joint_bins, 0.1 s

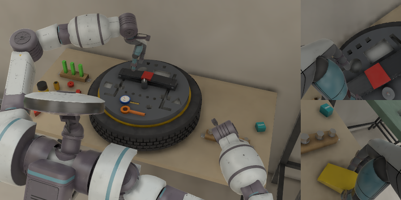R joints 141 100 -107 131 57 -89 90, 516 -553 57, -8 12 -99, 52 -85 -14, 49, tips 22 22 153, 30 92 155, 6 92 155. L joints 143 27 -92 90 85 -85 62, 806 0 245, -28 2 -96, -96 2 28, 48, tips 22 -10 153, 22 -103 155, 9 -54 93. Torso joints 260. Base. Camera -501 -511 1359, 68 23 -70, 32 -95 0

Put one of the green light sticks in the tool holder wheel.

128 128 128 128 128 128 128 68 128 133 126 128 125 128 128 126 128 128 128 128 128 128 128 128 95 128 128 128 128 128 128 128 128 128 128 128 128 128
